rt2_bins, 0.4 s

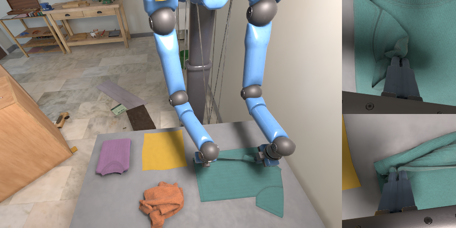R 464 -73 843, -30 0 -95, 0 100 0, 3. L 497 213 851, -22 0 -98, 98 -1 -22, 2. Base. Camera 847 -215 1643, -68 0 -73, 7 100 -6

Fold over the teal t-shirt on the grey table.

0 134 128 117 127 153 128 241 140 128 108 128 152 128 242 128 128 128
